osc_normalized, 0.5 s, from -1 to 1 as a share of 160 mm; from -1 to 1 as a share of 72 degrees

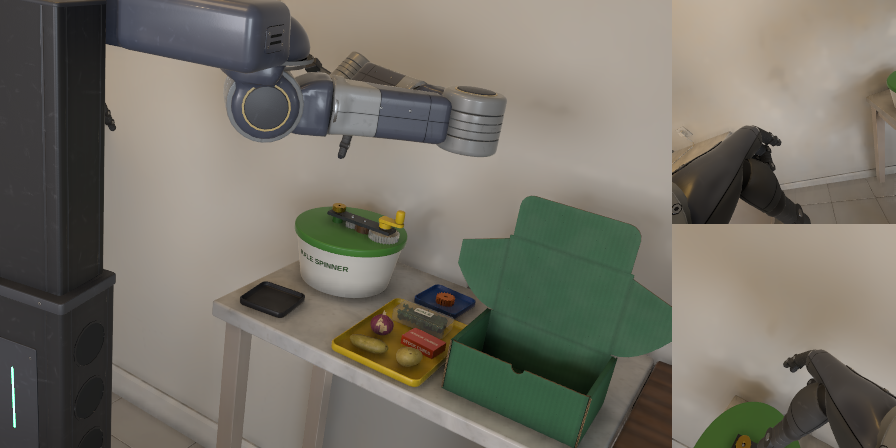R 571 -203 1120, 31 18 -93, 94 -20 27, 96, tips 15 -12 123, 23 106 124, 6 106 125, -10 40 67, -21 39 60. L 362 280 1068, 22 -20 -96, -98 -8 -21, 72, tips 15 12 123, 15 -106 124, 6 -44 74, -10 -40 67, -21 -39 60. Base. Camera -841 -644 1518, 88 29 -37, 36 -93 12

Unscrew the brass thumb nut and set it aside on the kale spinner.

[-0.170, -0.094, -0.155, 0.109, 0.154, -0.233, -1.00, 0.000, 0.000, 0.000, 0.000, 0.000, 0.000, 0.000, 0.000, 0.000, 0.000, 0.000, 0.000, 0.000, 0.000, 0.000, 0.000, 0.000, 0.000, 0.000, 0.000, 0.000, -0.49, 0.000, 0.000, 0.000, 0.000, 0.000, 0.000, 0.000, 0.000, 0.000, 0.000, 0.000, 0.000, 0.000, 0.000, 0.000, 0.000, 0.000, 0.000]
